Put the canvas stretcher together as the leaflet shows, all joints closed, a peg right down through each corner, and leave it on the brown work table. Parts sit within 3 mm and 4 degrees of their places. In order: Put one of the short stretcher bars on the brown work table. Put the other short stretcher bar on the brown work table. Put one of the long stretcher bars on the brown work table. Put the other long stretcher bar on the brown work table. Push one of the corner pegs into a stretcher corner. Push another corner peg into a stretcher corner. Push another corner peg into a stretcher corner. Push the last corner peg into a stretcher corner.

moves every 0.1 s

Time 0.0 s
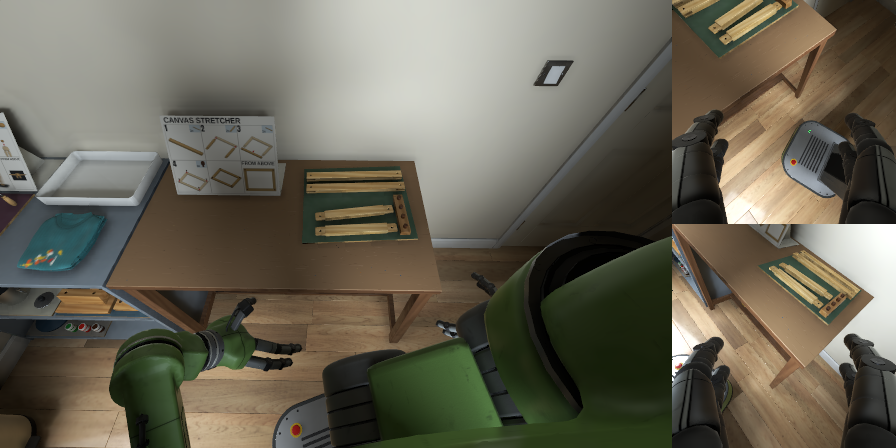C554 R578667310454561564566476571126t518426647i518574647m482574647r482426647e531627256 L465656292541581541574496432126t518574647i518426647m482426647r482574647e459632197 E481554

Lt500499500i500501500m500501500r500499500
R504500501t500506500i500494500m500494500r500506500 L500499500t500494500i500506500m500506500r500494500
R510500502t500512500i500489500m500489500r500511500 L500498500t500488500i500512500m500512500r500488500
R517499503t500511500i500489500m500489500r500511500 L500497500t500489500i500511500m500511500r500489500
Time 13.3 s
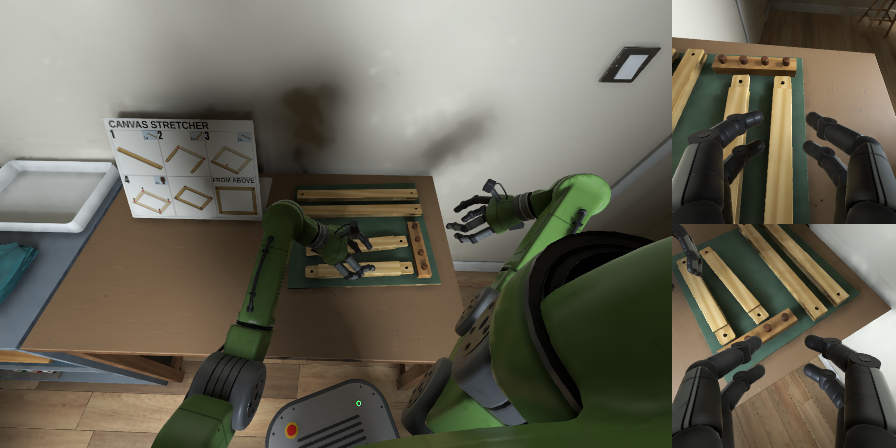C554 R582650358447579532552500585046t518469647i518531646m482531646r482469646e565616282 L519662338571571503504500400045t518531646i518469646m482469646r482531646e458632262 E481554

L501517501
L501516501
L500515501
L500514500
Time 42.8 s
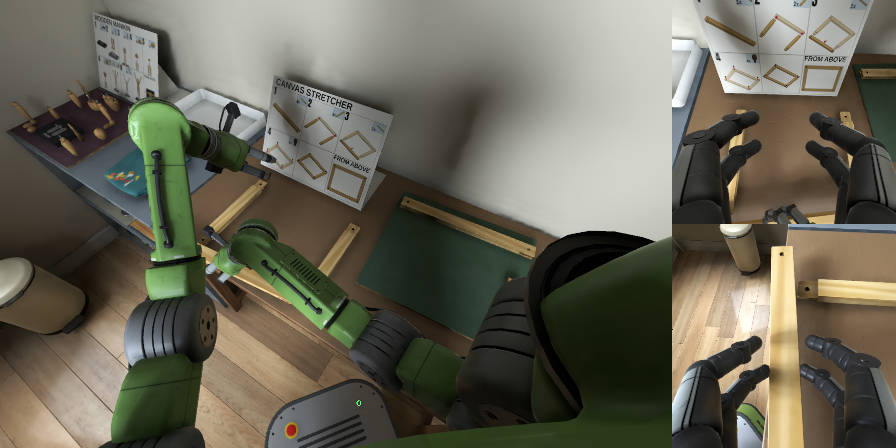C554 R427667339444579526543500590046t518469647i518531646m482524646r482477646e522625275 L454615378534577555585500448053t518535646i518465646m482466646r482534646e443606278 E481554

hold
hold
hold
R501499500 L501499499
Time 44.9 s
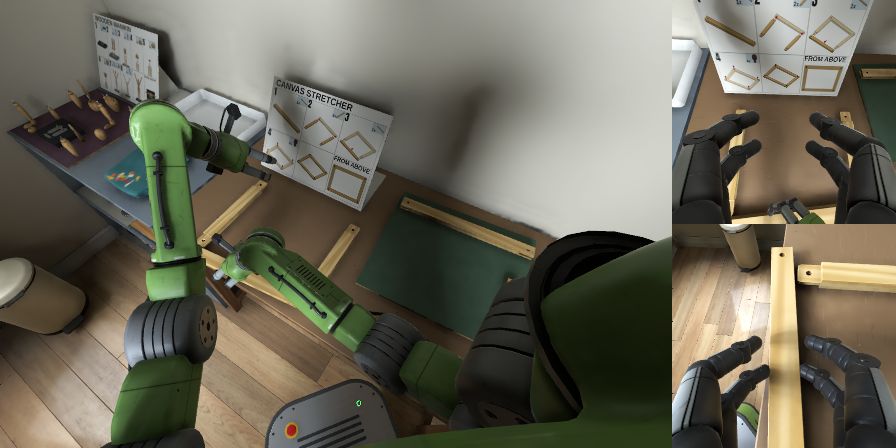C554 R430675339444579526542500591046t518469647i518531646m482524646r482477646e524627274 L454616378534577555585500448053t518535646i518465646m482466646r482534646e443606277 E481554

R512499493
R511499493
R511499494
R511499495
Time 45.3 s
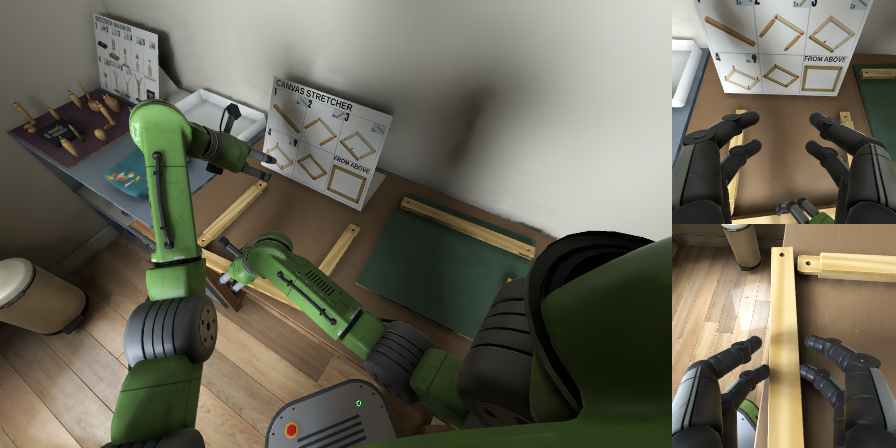C554 R434674337444579526542500591046t518469647i518531646m482524646r482477646e528627271 L454616378534577555585500448053t518535646i518465646m482466646r482534646e443606277 E481554

R510499496500501500500
R508500499500503500500
R506500503500504500500
R504499506500504500500
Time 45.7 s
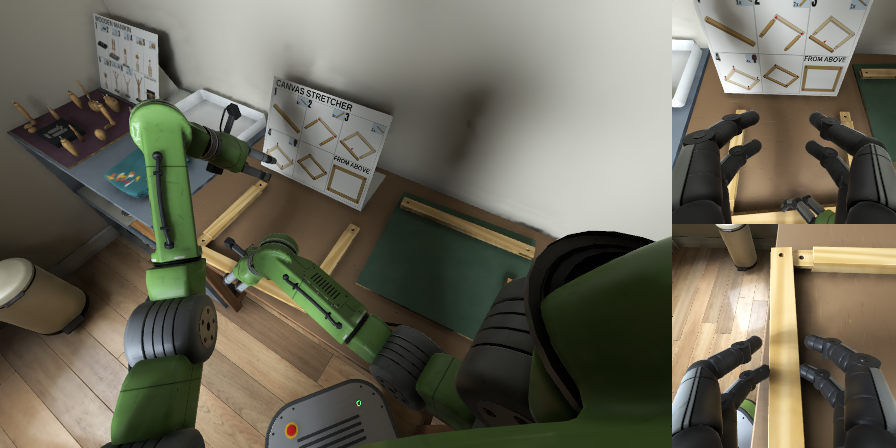C554 R437675337445579528545500589046t518469647i518531646m482524646r482477646e530628269 L454616378534577555585500448053t518535646i518465646m482466646r482534646e443606278 E481554

R504499507500504500500
R504499506500503500500
R504499506500503500500
R504499506500504500500
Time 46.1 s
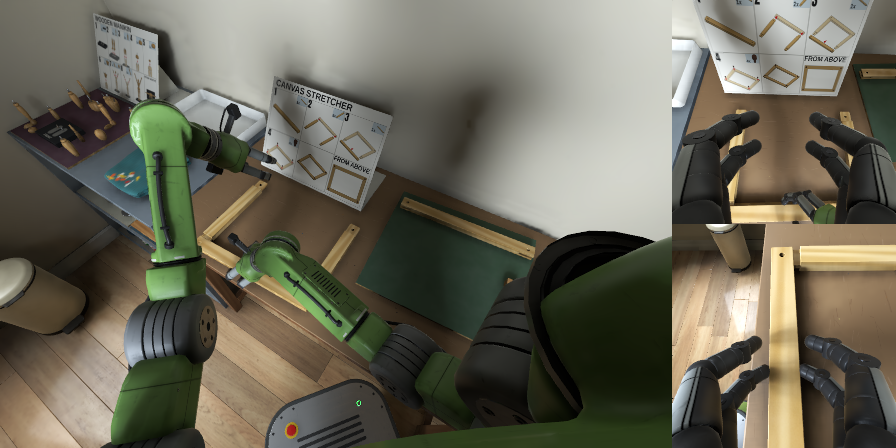C554 R439675340446579530550500587046t518469647i518531646m482524646r482477646e530628270 L454616378534577555585500448053t518535646i518465646m482466646r482534646e443606277 E481554

R504499505
R503499503500502500500
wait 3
Rm500492498r500508498
Rm500499500r500501500
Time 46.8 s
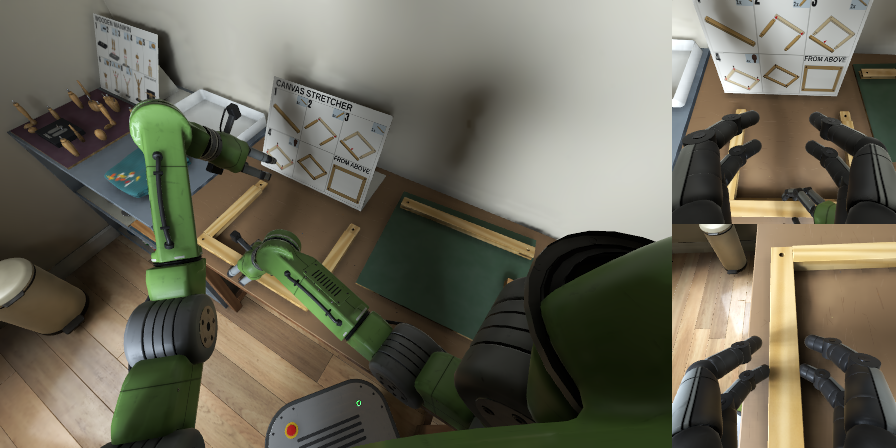C554 R439675341447579532552500585046t518469647i518531646m482524646r482476646e530628270 L454616378534577555585500448053t518535646i518465646m482466646r482534646e443606277 E481554

Rt500499500i500501500m500501500r500499500
Rt500498500i500502500m500502500r500499500
Rt500497500i500503500m500502500r500498500
Rt500496500i500504500m500503500r500498500
Rm500503500r500496500
Rt500499500i500501500m500507500r500492500
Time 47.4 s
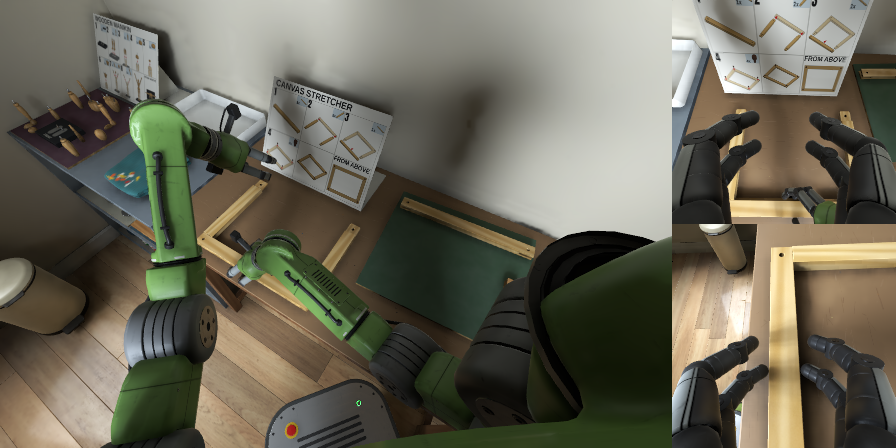C554 R439675341447579532552500585053t518465647i518534646m482528646r482473646e530627270 L454616378534577555585500448053t518535646i518465646m482466646r482534646e443606277 E481554

hold
Rm500505500
hold
hold
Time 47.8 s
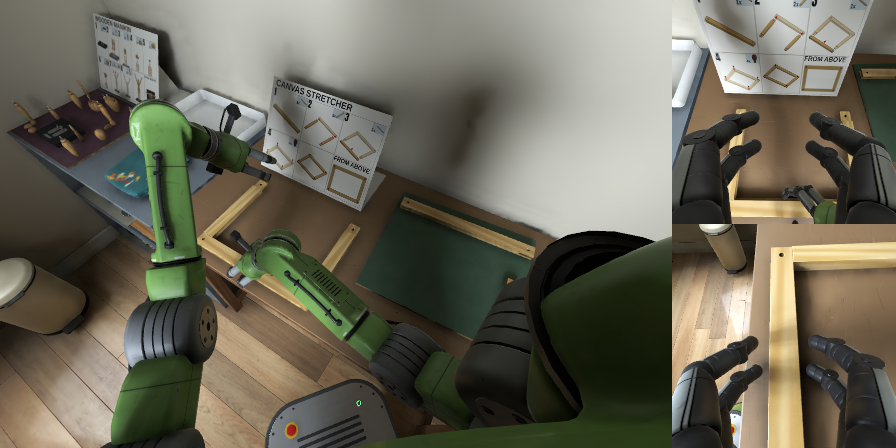C554 R439675341447579532552500585054t518465647i518534646m482534646r482466646e530627270 L454616378534577555585500448053t518535646i518465646m482466646r482534646e443606277 E481554

R501494499
R501483499
R502473501
R507468503
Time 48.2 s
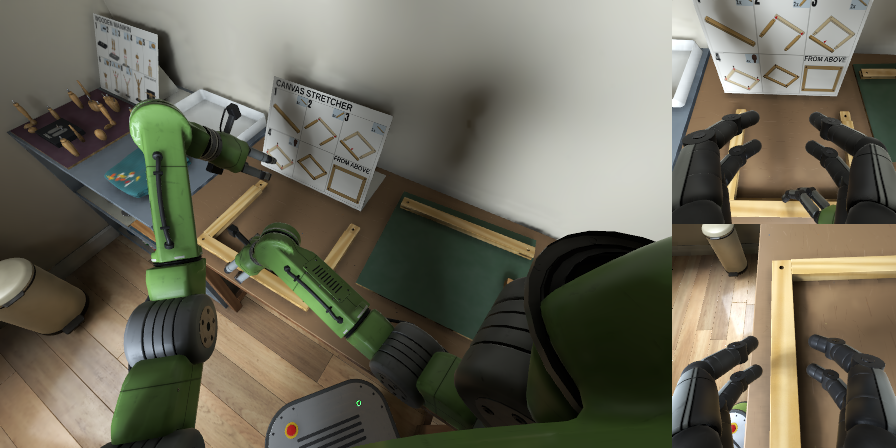C554 R440667342447579532552500585054t518465647i518534646m482534646r482466646e530626270 L454616378534577555585500448053t518535646i518465646m482466646r482534646e443606277 E481554

R517473509
R530481518501500500500
R540491525501499501500
R546495529
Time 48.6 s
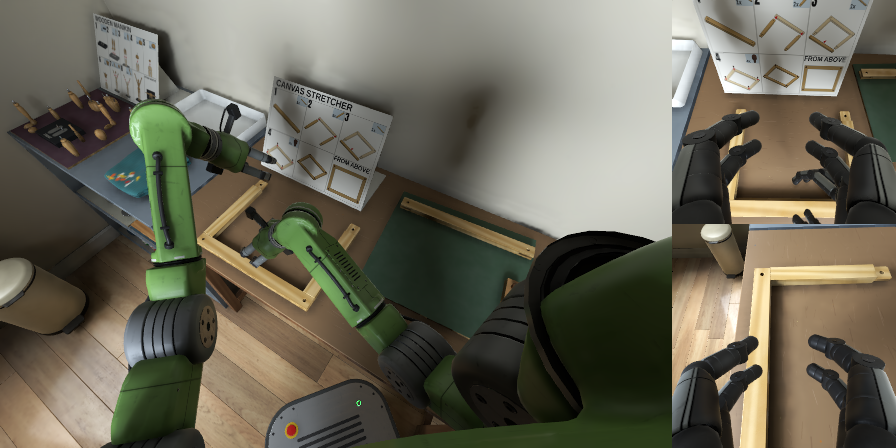C554 R453660350446578532551500586053t518465647i518534646m482534646r482466646e534624270 L454616378534577555585500448053t518535646i518465646m482466646r482534646e443606277 E481554

R550499529
R551500529501500501500
R551500527
R552500525501500501500
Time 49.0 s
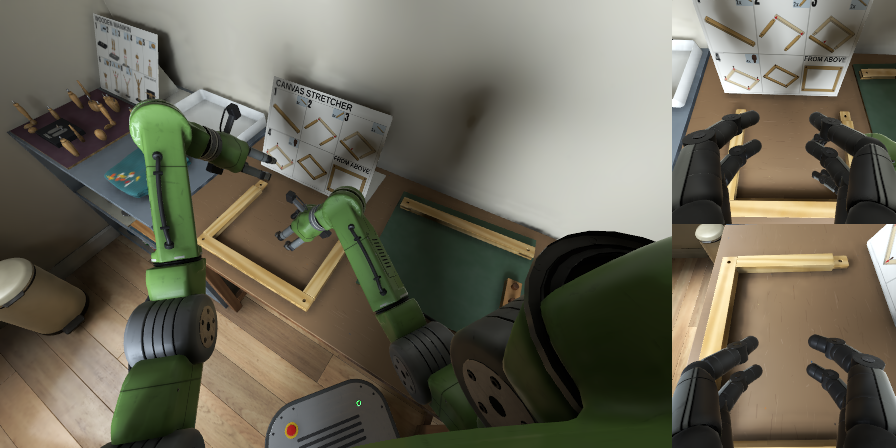C554 R473660361445577532551500586053t518465647i518534646m482534646r482466646e538624271 L454616378534577555585500448053t518535646i518465646m482466646r482534646e443606277 E481554

R552500523
R553500521501500501500
R554499520
R555500518
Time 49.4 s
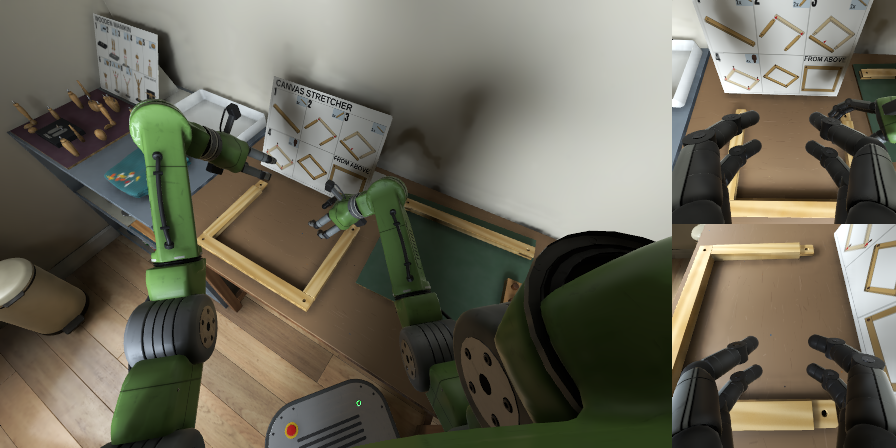C554 R495660370443576533550500586053t518465647i518534646m482534646r482466646e541624273 L454616378534577555585500448053t518535646i518465646m482466646r482534646e443606277 E481554

R555499517501500500500
R555499515
R556500513501500501500
R556500511
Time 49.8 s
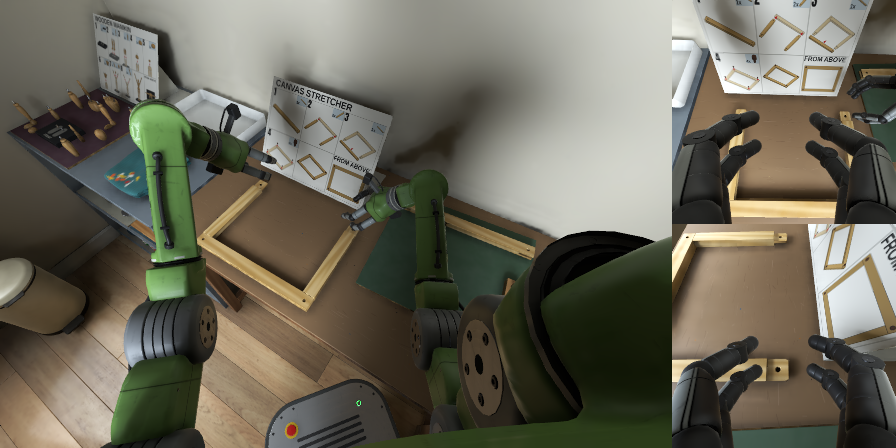C554 R518660376442574533550500587053t518465647i518534646m482534646r482466646e545623278 L454616378534577555585500448053t518535646i518465646m482466646r482534646e443606277 E481554

R556499509
R557499508501500500500
R557499506
R557499504500500500500
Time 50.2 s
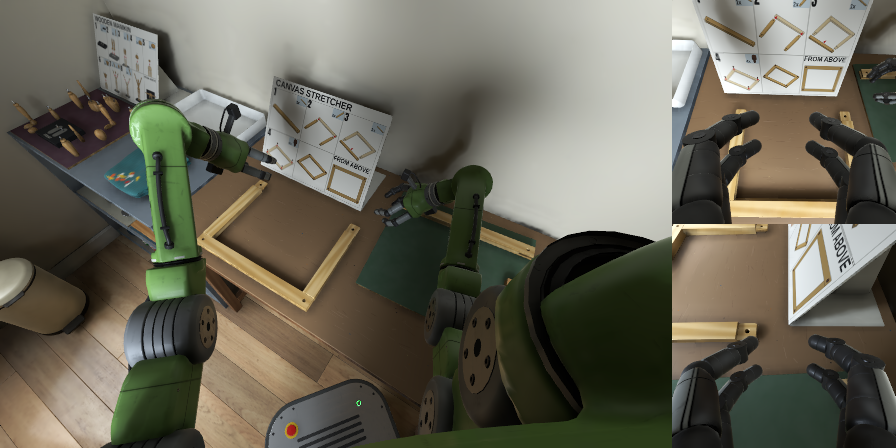C554 R541660379441573534550500587053t518465647i518534646m482534646r482466646e552621284 L454616378533577555585500448053t518535646i518465646m482466646r482534646e443606277 E481554

R557499502500500501500
R558499501
R557500498501500500500
R557499496501500500500
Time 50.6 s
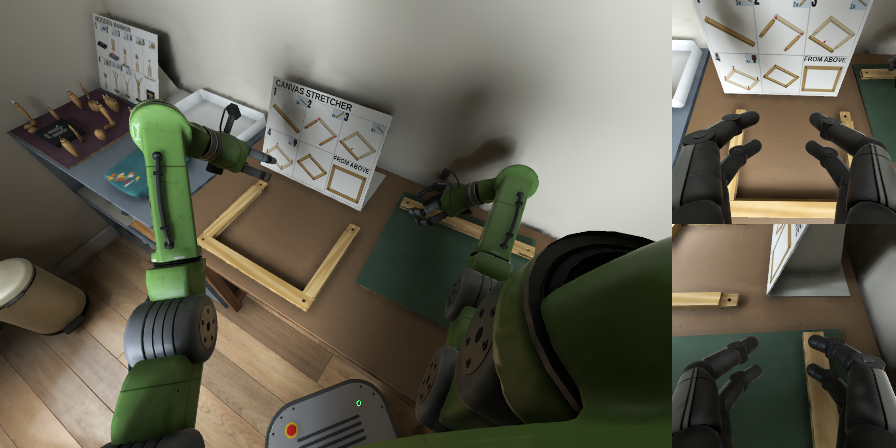C554 R565661379439572534549500587053t518465647i518534646m482534646r482466646e562617291 L454616378533577555585500448053t518535646i518465646m482466646r482534646e443606277 E481554

R557499494
R557498493500500500500
R554499493501499500500
R550499493
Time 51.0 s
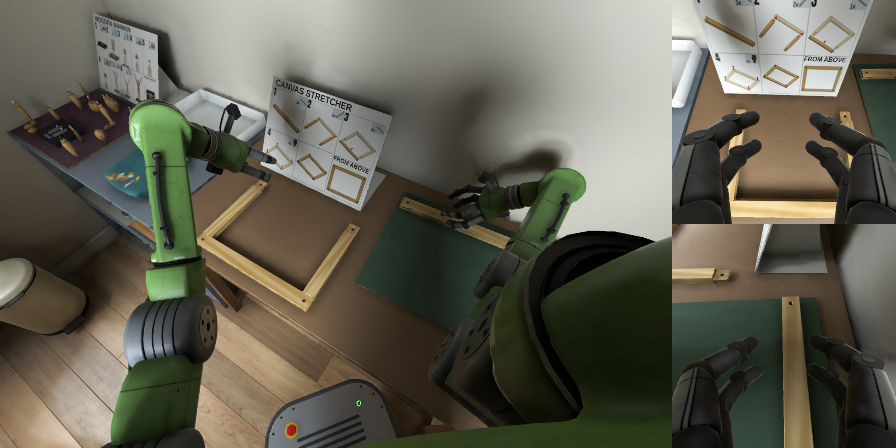C554 R588660377438571534548500588053t518465647i518534646m482534646r482466646e575612296 L454616378533577555585500448053t518535646i518465646m482466646r482534646e442606277 E481554

R539504495
R524511496
R510513497500501500500
hold
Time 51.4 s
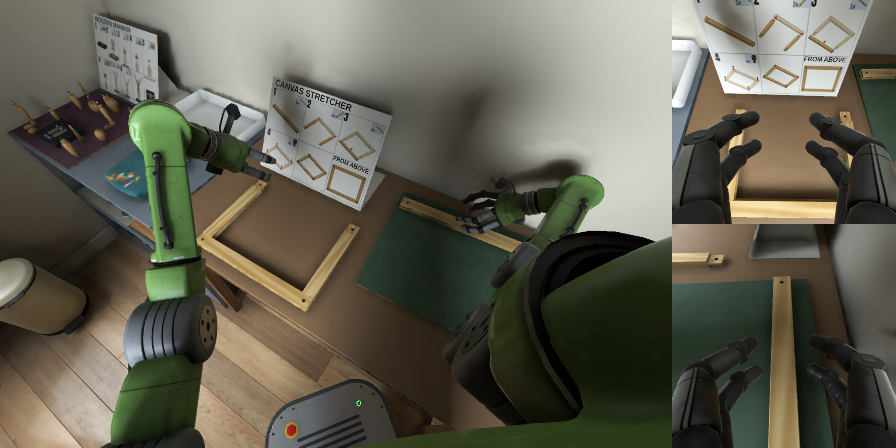C554 R597665376438570534548501587053t518465647i518534646m482534646r482466646e583610299 L454616378533577555585500448053t518535646i518465646m482466646r482534646e442606277 E481554

hold
R499499499500500499500
hold
hold
hold
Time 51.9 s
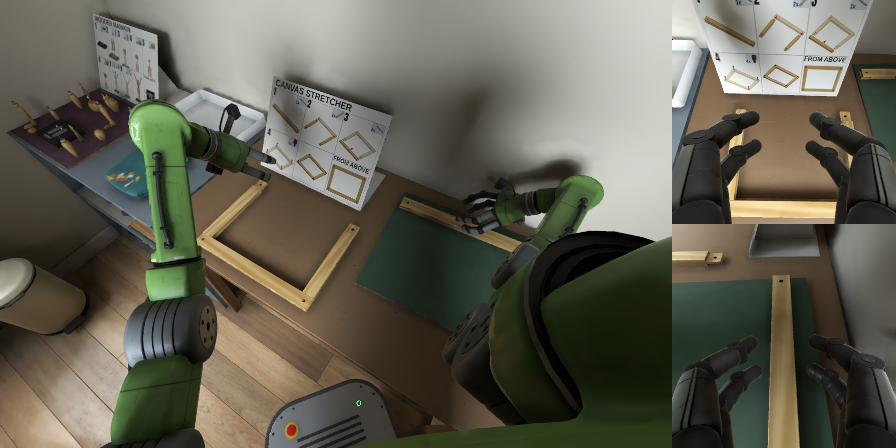C554 R597665376438571534549500587053t518465647i518534646m482534646r482466646e583610299 L454616378533577555585500448053t518535646i518465646m482466646r482534646e442606277 E481554

hold
R498498499
hold
hold
hold
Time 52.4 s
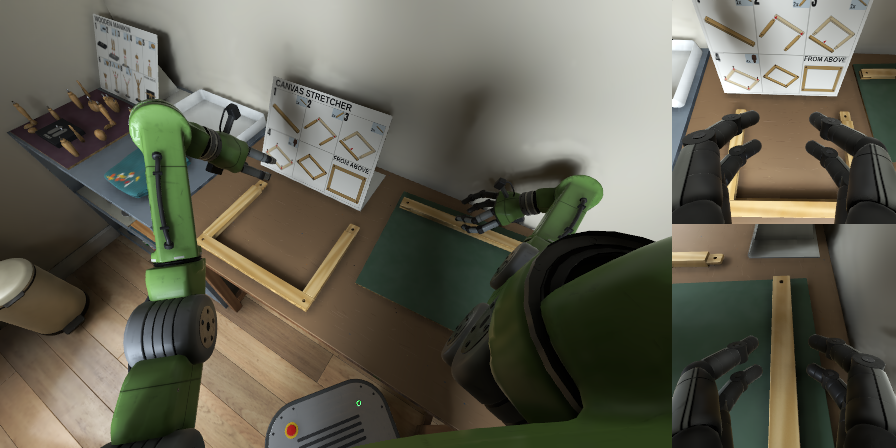C554 R597665376438571534549500587053t518465647i518534646m482534646r482466646e583610299 L454616378533577555585500448053t518535646i518465646m482466646r482534646e442606277 E481554

R499505498t500501500i500499500m500499500r500501500
R499511497t500508498i500489498m500489498r500511498
R499514496t500502500i500498500m500498500r500502500
R500511498t500506499i500492499m500492499r500508499
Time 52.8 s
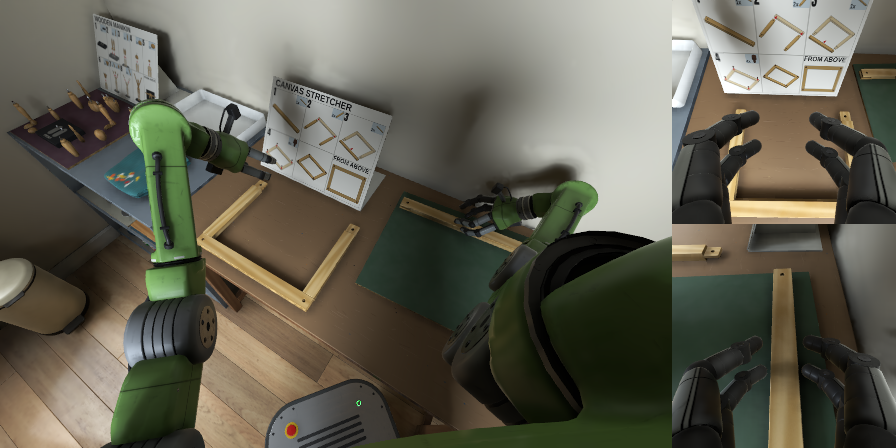C554 R597669375438571534548500587044t518469646i518529646m482529646r482471646e583612299 L454616378533577555585500448053t518535646i518465646m482466646r482534646e442606277 E481554

R500510499t500499501i500502501m500503501r500497501
R499509499i500502501
R499506498
hold
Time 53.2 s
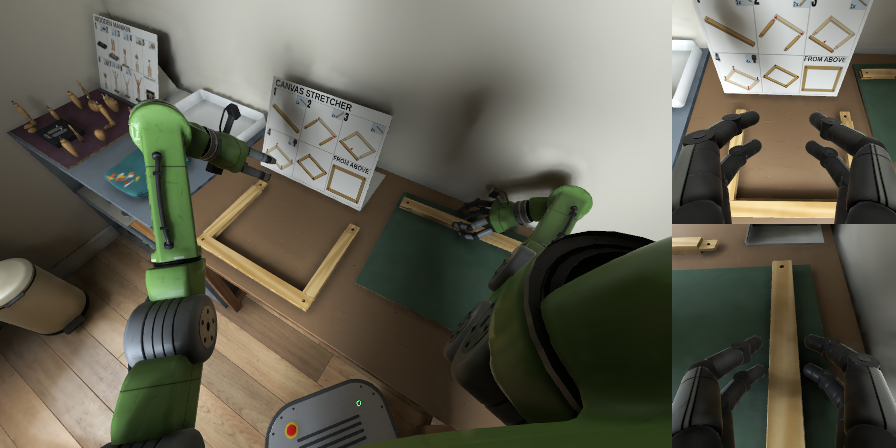C554 R597672375438571534549500587045t518469647i518530647m482531646r482470646e583613299 L454616378533577555585500448053t518535646i518465646m482466646r482534646e442606277 E481554

hold
hold
Rm500492502r500508502
Rm500484496r500516496
Rm500484496r500516496
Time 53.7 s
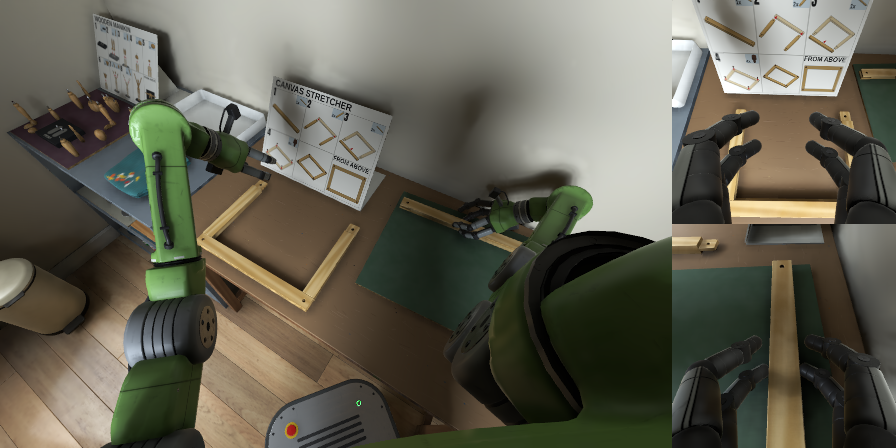C554 R597672375438571534549500587046t518469647i518531647m482524646r482476646e583613299 L454616378533577555585500448053t518535646i518465646m482466646r482534646e442606277 E481554

Rm500484495r500516495
Rm500484495r500516495
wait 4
R499489499
R499478499
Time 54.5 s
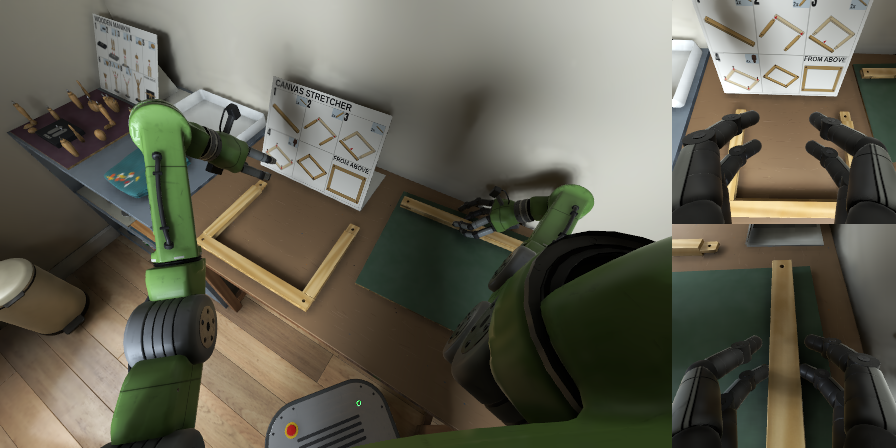C554 R597670375438571534549500587046t518469647i518531647m482524646r482477646e583612299 L454616378533577555585500448053t518535646i518465646m482466646r482534646e442606277 E481554

R499469499
R499465498
R500463498
R500462499
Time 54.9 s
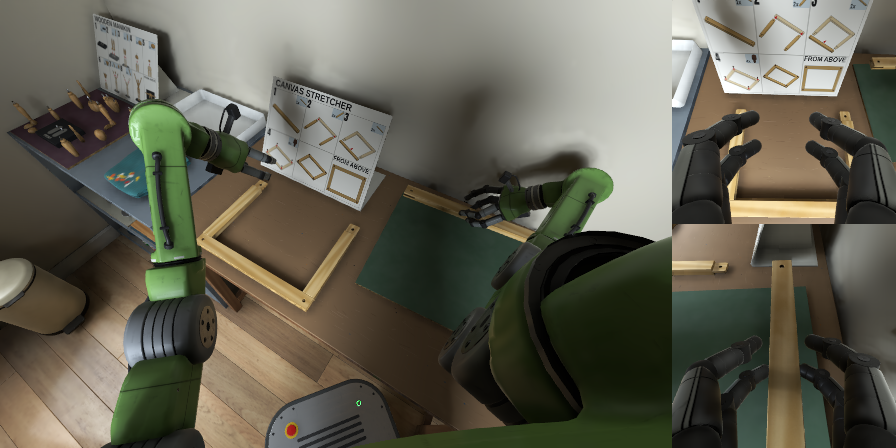C554 R597656375439571534549500587046t518469647i518531647m482523646r482477646e582608298 L454616378533577555585500448053t518535646i518465646m482466646r482534646e442606277 E481554

R500463499
R499463499
R499463499
R499463499
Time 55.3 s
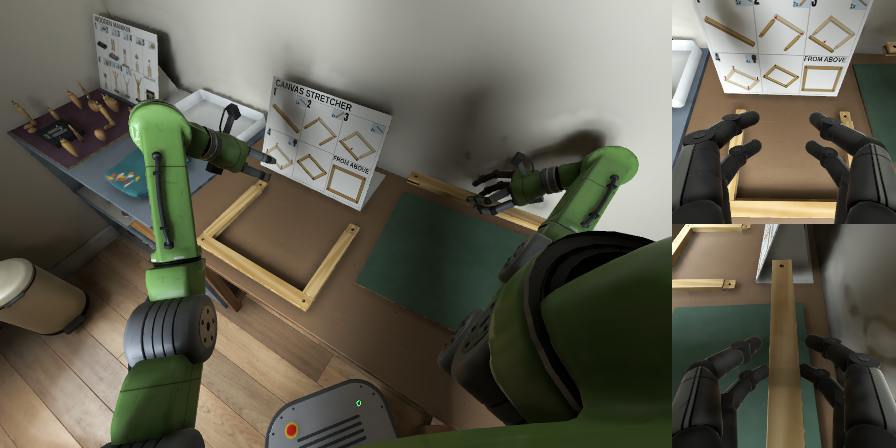C554 R597642375439571534549500587046t518469647i518531647m482523646r482477646e582601297 L454616378533577555585500448053t518535646i518465646m482466646r482534646e442606277 E481554

R499463499
R500463498
R500463498
R500463499
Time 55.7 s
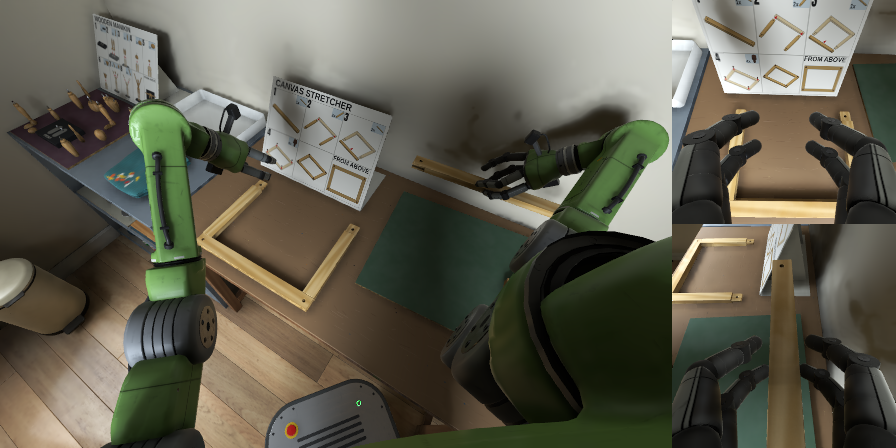C554 R597627375439571534549500587046t518469647i518531647m482523646r482477646e582592298 L454616378533577555585500448053t518535646i518465646m482466646r482534646e442606277 E481554

R499463499
R498464498
R497463499
R496463500
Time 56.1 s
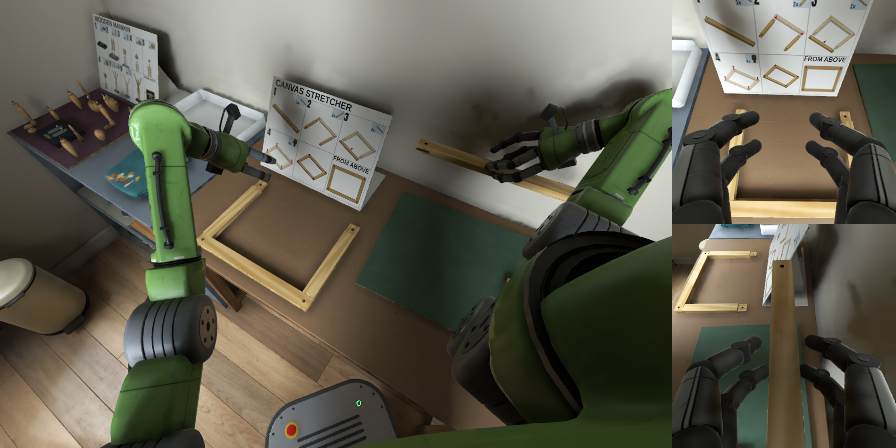C554 R596613375439571534549500587046t518469647i518531647m482524646r482477646e582583298 L454616378533577555585500448053t518535646i518465646m482466646r482534646e442606277 E481554

R491465501
R484467503
R474472506
R464476509501501500500
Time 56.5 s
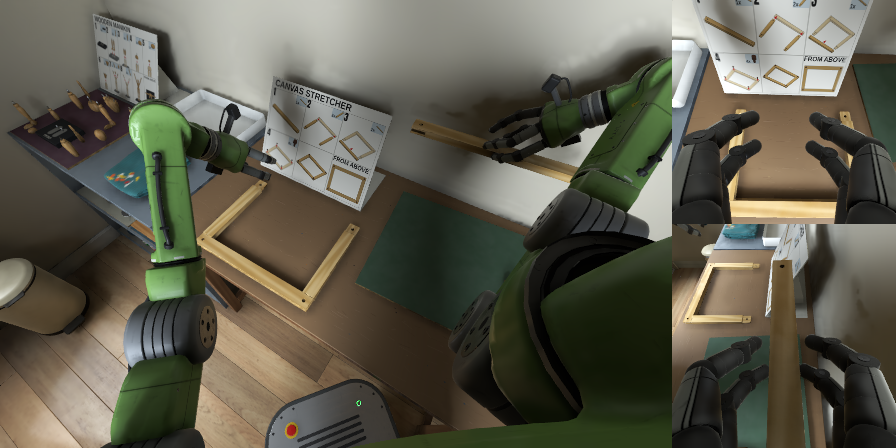C554 R589601378439571535549500587046t518469647i518531647m482524646r482477646e580577299 L454616378533577555585500448053t518535646i518465646m482466646r482534646e442606277 E481554

R454485512
R447492514500502501500
R445497515
R445499515500502500500
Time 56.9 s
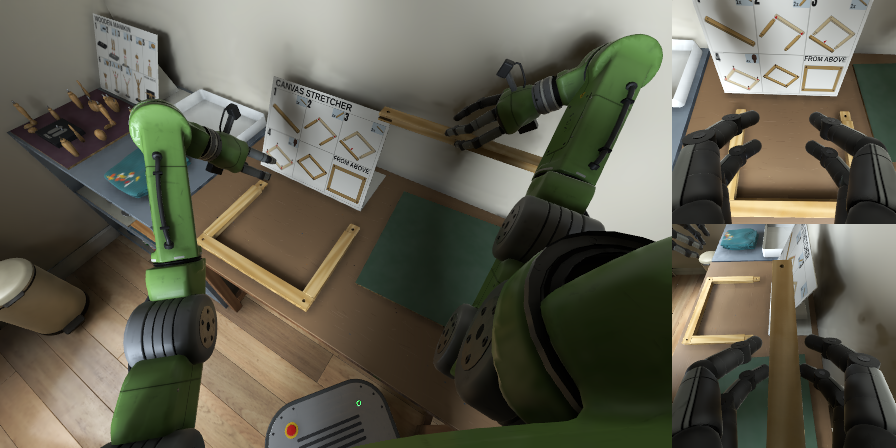C554 R568598384439571536551500586046t518469647i518531647m482524646r482477646e570580299 L454616378533577555585500448053t518535646i518465646m482466646r482534646e443606277 E481554

R446499515
R445499515500502500500
R445498515
R445498514501502501500
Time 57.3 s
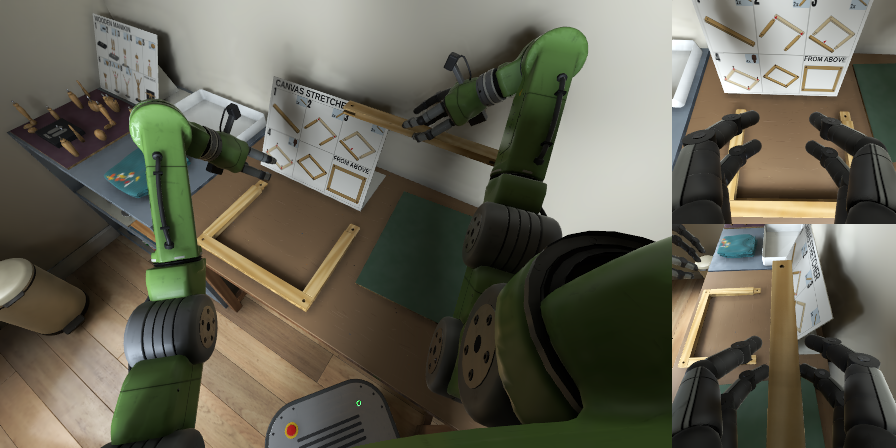C554 R545598391440571537553500585046t518469647i518531647m482524646r482477646e560583300 L454616378533577555585500448053t518535646i518465646m482466646r482534646e443606277 E481554

R445498514501502501500
R445499513500502500500
R444499512500502500500
R444498510501502500500
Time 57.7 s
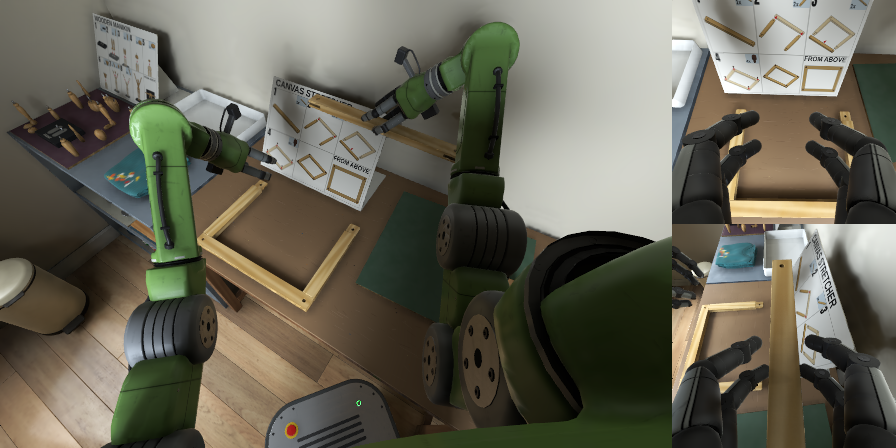C554 R523598397441571539556501583046t518469647i518531647m482524646r482477646e551585303 L454616378533577555585500448053t518535646i518465646m482466646r482534646e443606277 E481554

R444498509501502500500
R444498509501502500500
R444498510501502500500
R444499510501502500500
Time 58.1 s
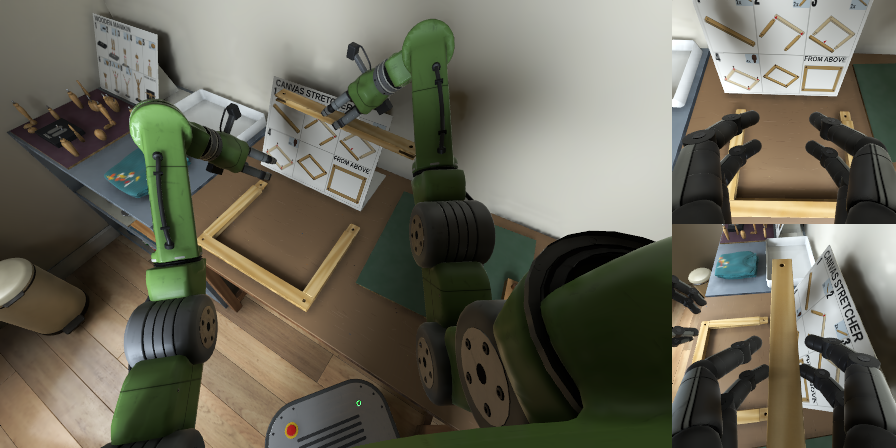C554 R500598402443571541558500582046t518469647i518531647m482523646r482477646e542586306 L454616378533577555585500448053t518535646i518465646m482466646r482534646e443606277 E481554

R444499510500502500500
R445500509500502501500
R450505509501502501500
R457512507501502500500
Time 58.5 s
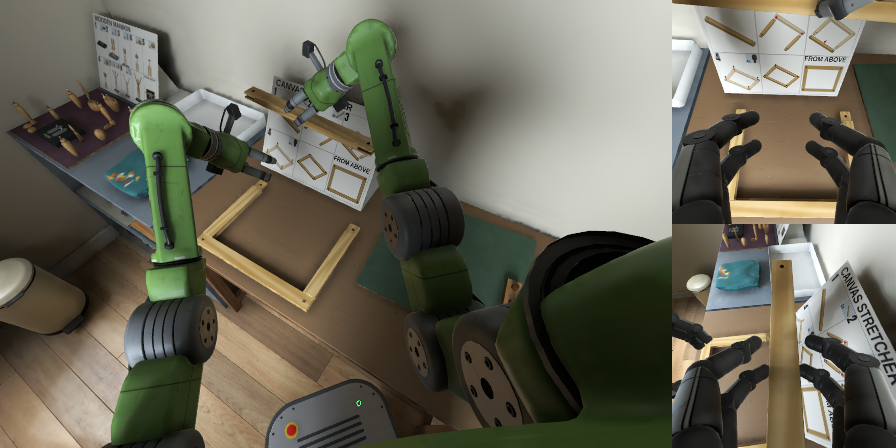C554 R479600406443571542560500580046t518469647i518531647m482524646r482477646e532584310 L454616378533577555585500448053t518535646i518465646m482466646r482534646e443606277 E481554

R468517505501502500500
R478520503
R488525502
R493526501
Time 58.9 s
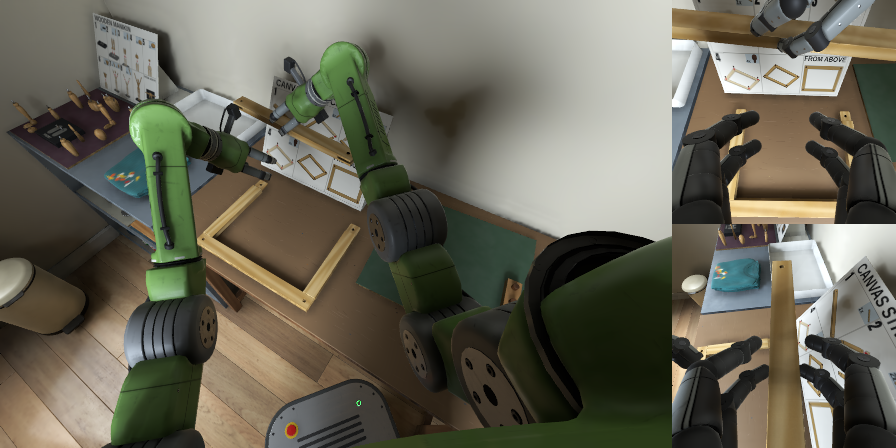C554 R470609408444571543561500579046t518469647i518531647m482524646r482477646e527588311 L454616378533577555585500448053t518535646i518465646m482466646r482534646e443606277 E481554

R497527500
R499527499
R500528499
R500527499
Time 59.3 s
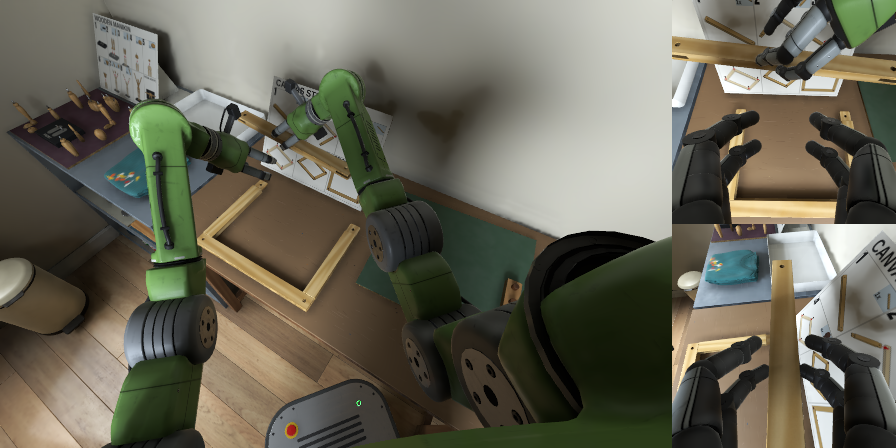C554 R469621409444571543561500579046t518469647i518531647m482524646r482477646e527593310 L454616378533577555585500448053t518535646i518465646m482466646r482534646e443606277 E481554

R500528498
R501527498
R501528498
R500527499
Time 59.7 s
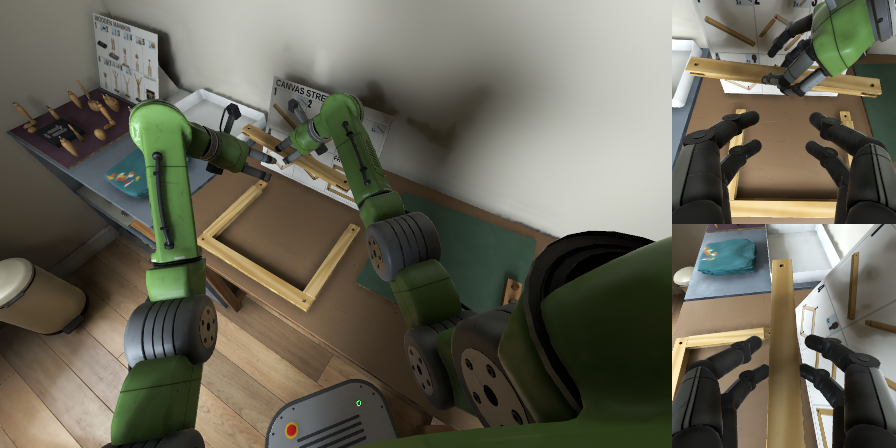C554 R469632409444571543561500579046t518469647i518531647m482524646r482477646e528599308 L454616378533577555585500448053t518535646i518465646m482466646r482534646e443606277 E481554

R500527499
R500527499
R501527499
R501527498
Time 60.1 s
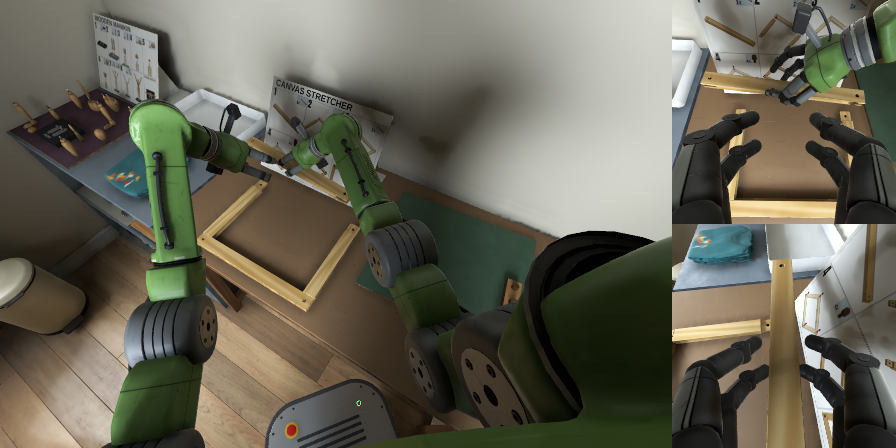C554 R469644409444571543561500579046t518469647i518531647m482524646r482477646e528603308 L454616378533577555585500448053t518535646i518465646m482466646r482534646e443606277 E481554

R501527498
R500525498
R500516499
hold
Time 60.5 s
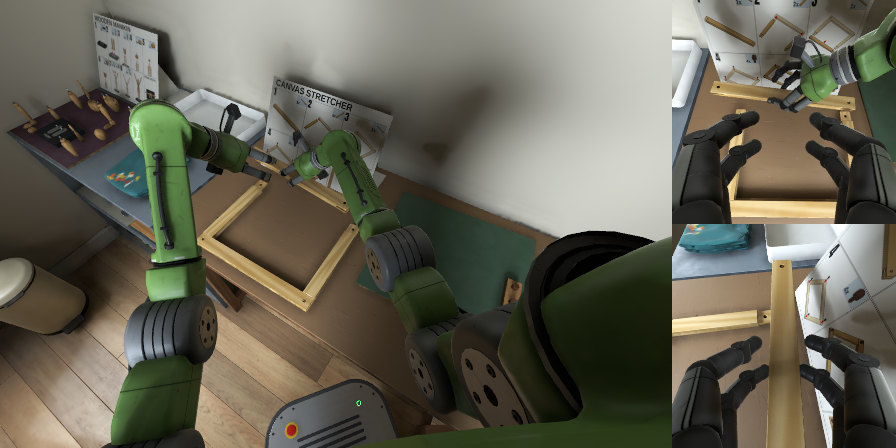C554 R469653409444571543561500580046t518469647i518531647m482524646r482477646e528607307 L454616378533577555585500448053t518535646i518465646m482466646r482534646e443606277 E481554

hold
hold
hold
R500510499
R500521499
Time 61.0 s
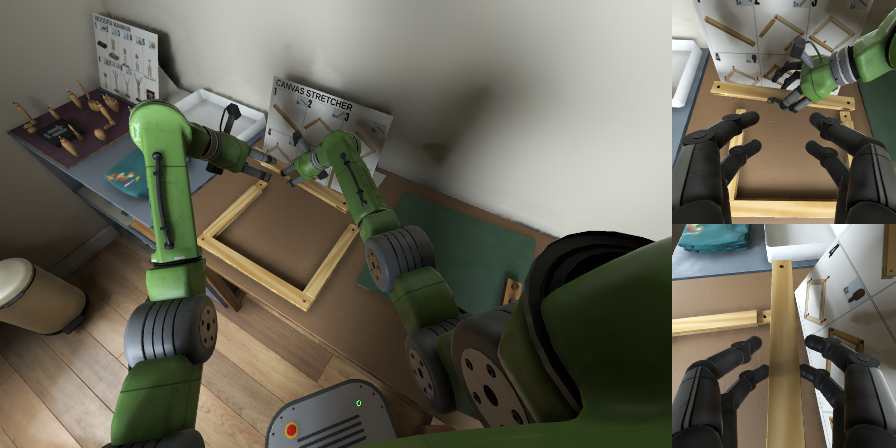C554 R469654409444571543561500579046t518469647i518531647m482524646r482477646e528607308 L454616378533577555585500448053t518535646i518465646m482466646r482534646e443606277 E481554

R500528498
R500526499
R501524498
R501518499
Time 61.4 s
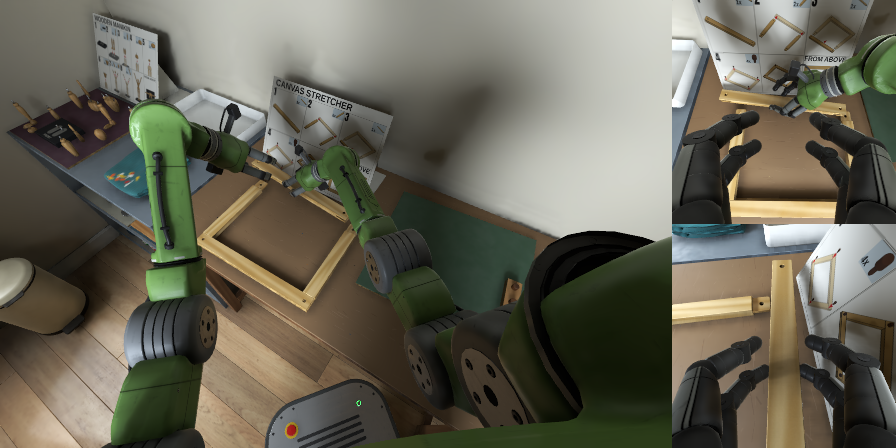C554 R469665409444571543561500580046t518469647i518531647m482524646r482477646e528611308 L454616378533577555585500448053t518535646i518465646m482466646r482534646e443606277 E481554

R501509499
hold
hold
hold
hold
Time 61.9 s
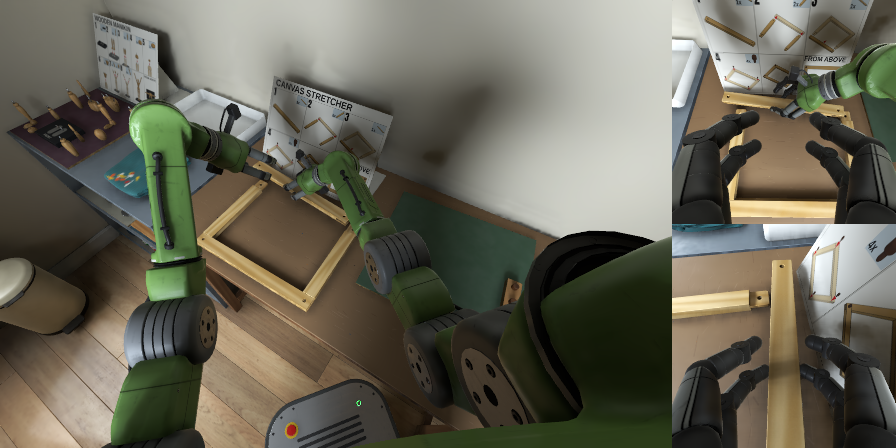C554 R470668409444571543561500579046t518469647i518531647m482524646r482477646e528612308 L454616378533577555585500448053t518535646i518465646m482466646r482534646e443606277 E481554

R499504499
R499509498
R499511498
R500511498
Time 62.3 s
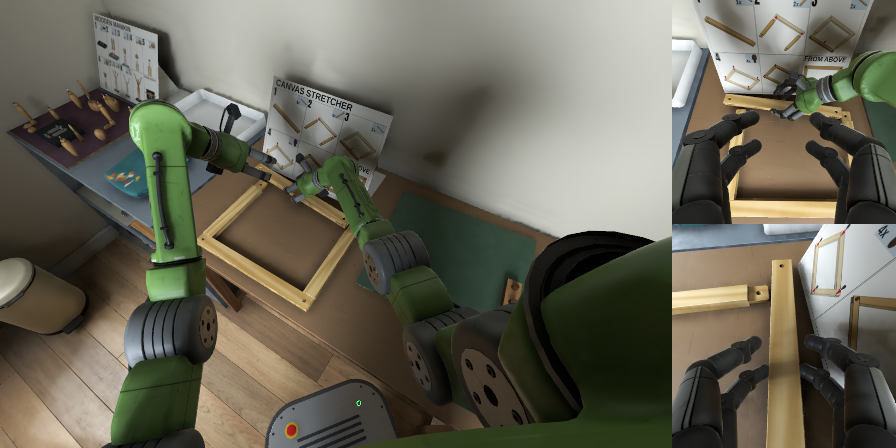C554 R469672409444571543561500579046t518469647i518531647m482524646r482477646e528613309 L454616378533577555585500448053t518535646i518465646m482466646r482534646e443606277 E481554

R500509499
R500508498
hold
hold
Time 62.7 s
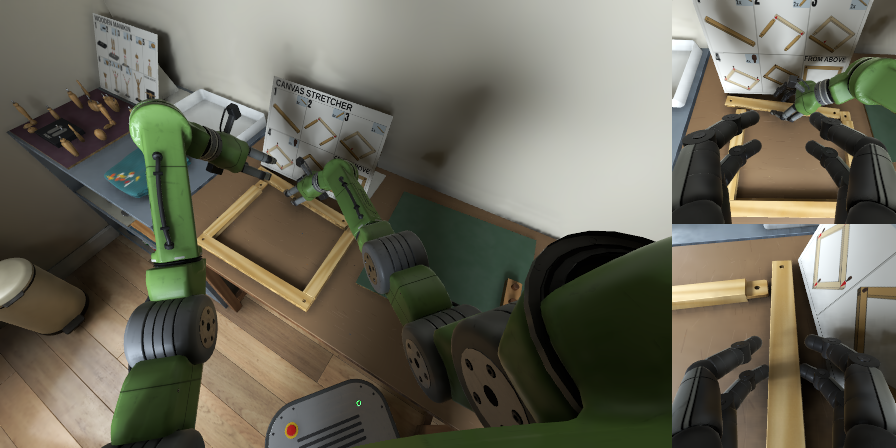C554 R469675409444571543561500579046t518469647i518531647m482524646r482477646e527613309 L454616378533577555585500448053t518535646i518465646m482466646r482534646e443606277 E481554

hold
hold
hold
R501499499
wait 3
R504499496
R508499492
R511499491
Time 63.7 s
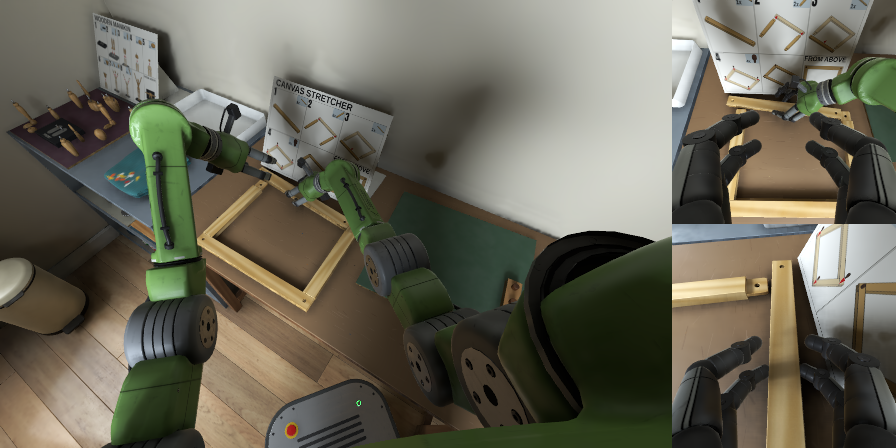C554 R471675407444571543561500579046t518469647i518531647m482524646r482477646e528614307 L454616378534577555585500448053t518535646i518465646m482466646r482534646e443606277 E481554

R511499491
R511499491
R510499491
R509499492
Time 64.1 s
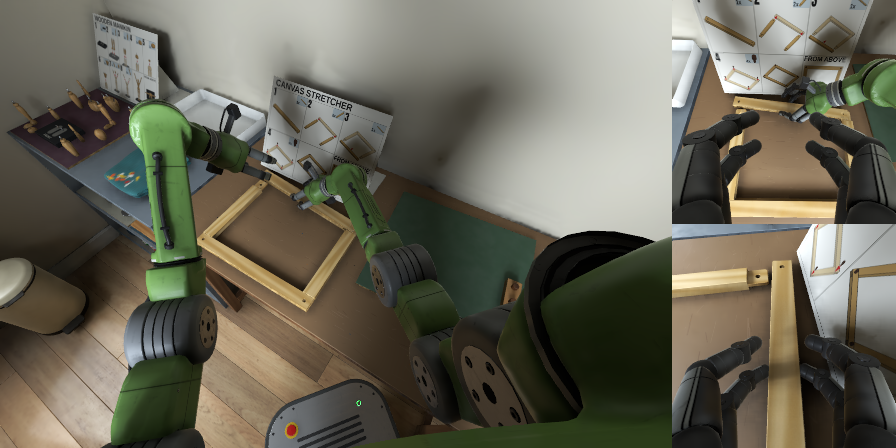C554 R475675404444571543561500579046t518469647i518531647m482524646r482477646e531616303 L454616378534577555585500448053t518535646i518465646m482466646r482534646e443606277 E481554

R507499492500499500500
R503499492500498500500
R499499492500497500500
R496500492500496500500
